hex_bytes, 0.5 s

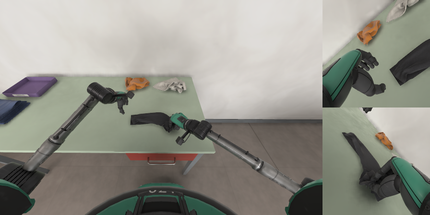R 62 548 342, -19 95 23, -57 -30 77, 1, tips 15 34 124, 21 49 125, 3 49 127, -12 47 121, -28 84 110. L -206 450 400, 0 100 -1, 0 -1 -100, 52, tips 15 -13 124, 21 -80 125, 4 -81 125, -13 -81 121, -28 -83 110. Base. Head 0 46. Camera 1388, 0 75 66, 100 0 0

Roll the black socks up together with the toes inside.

8008B3791AAF7FF807FFF800800800800800800800800800800800800800800800800800800800800800745800800800800800800800800800800800800800800800800800800800800
